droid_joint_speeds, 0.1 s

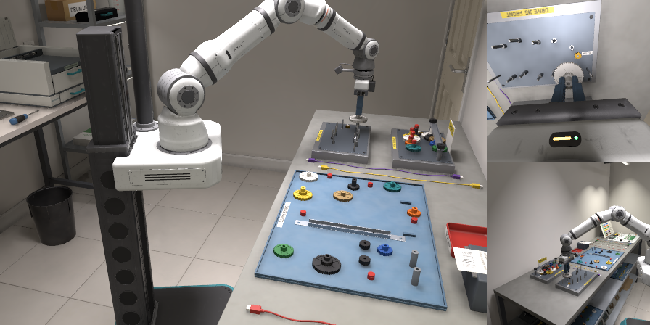R joints -24 52 69 0 60 44, 675 277 110, 0 0 -100, 33 94 -1, 13. Torso joints 552. Base. Camera 174 -1234 615, 5 91 -42, 100 -5 0

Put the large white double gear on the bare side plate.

[-0.02, 0.01, 0.01, 0.00, -0.03, 0.01, 1.00, 0.000, 0.000, 0.000, 0.00]
